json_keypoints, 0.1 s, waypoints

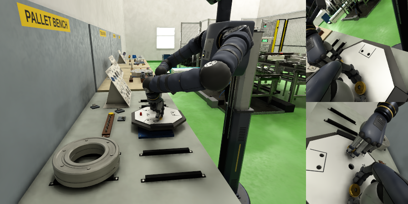R 407 11 79, 0 -1 -100, 46 89 -1, 35, tips 15 22 124, 23 72 125, 6 72 125, -10 40 66, -22 39 59. L 405 151 79, 0 1 -100, 32 95 1, 36, tips 15 -21 124, 24 -72 125, 6 -72 125, -10 -40 66, -21 -39 59. Base. Camera 496 1029 463, -6 -94 -32, -100 7 0
{"right": {"points": [406.7, 12.6, 198.5, 394.5, -13.6, 78.8, 419.6, 35.6, 78.2], "thumb": [14.8, 21.6, 124.1], "index": [23.4, 71.9, 125.0], "middle": [6.0, 71.8, 125.2], "ring": [-10.1, 40.2, 66.0], "little": [-21.5, 39.1, 59.3]}, "left": {"points": [405.0, 149.8, 199.5, 413.7, 177.8, 79.8, 395.4, 124.7, 79.2], "thumb": [15.3, -21.0, 124.2], "index": [24.1, -72.5, 125.3], "middle": [6.5, -71.9, 125.4], "ring": [-10.0, -40.1, 66.1], "little": [-21.3, -38.5, 59.2]}, "base": [0.0, 0.0, 0.000]}

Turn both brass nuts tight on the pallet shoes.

{"right": {"points": [407.5, 11.2, 198.4, 404.8, -16.7, 78.3, 410.6, 39.2, 78.4], "thumb": [14.6, 21.0, 124.1], "index": [24.4, 71.8, 125.0], "middle": [6.0, 71.4, 125.5], "ring": [-10.2, 40.1, 65.8], "little": [-21.3, 39.2, 59.0]}, "left": {"points": [402.9, 149.8, 199.9, 402.1, 178.2, 80.1, 404.8, 122.7, 79.8], "thumb": [15.2, -20.9, 124.2], "index": [24.1, -71.7, 125.3], "middle": [6.5, -72.0, 125.4], "little": [-20.8, -38.6, 59.1]}, "base": [0.1, 0.0, 0.000]}
